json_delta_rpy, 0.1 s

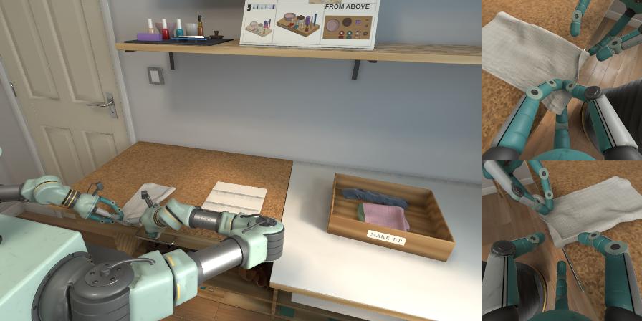R 447 19 20, 31 76 -57, 69 -60 -41, 59, tips 0 -38 147, 32 19 147, -33 19 146. L 451 127 17, 39 -66 -64, -58 -71 38, 1, tips 0 8 148, 7 -2 148, -8 -5 150. Base. Camera -168 -501 666, 85 23 -47, 26 -97 1

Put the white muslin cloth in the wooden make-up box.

{"right": {"position": {"x": 1.0, "y": 5.8, "z": 0.1}}}
